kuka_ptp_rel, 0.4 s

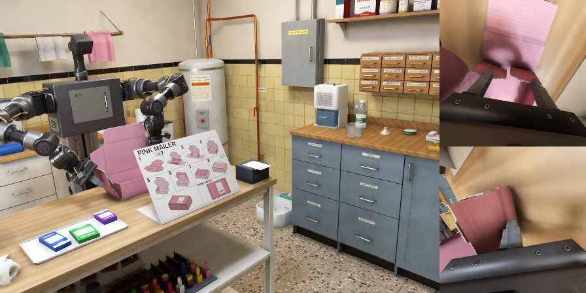R joints 86 48 -109 103 -35 15 -32, 511 -175 77, 3 66 -75, 0 -75 -66, 0. L joints 98 15 -112 97 -69 4 81, 520 119 83, 2 -1 -100, 100 -1 2, 79. Torso joints 782. Base. Camera 1968 -768 643, -72 64 -28, 68 73 -5

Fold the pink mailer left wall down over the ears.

R: PTP_REL {A1 -2.22, A2 0.96, A3 2.13, A4 -0.27, A5 3.87, A6 3.20, A7 0.04}
R: GRIP(0.1)
L: PTP_REL {A1 0.02, A2 -0.16, A3 0.00, A4 -0.10, A5 -0.05, A6 0.05, A7 0.07}
L: GRIP(80.4)
SET_base({forward 0.0, left 0.0, turn_left 0.06})
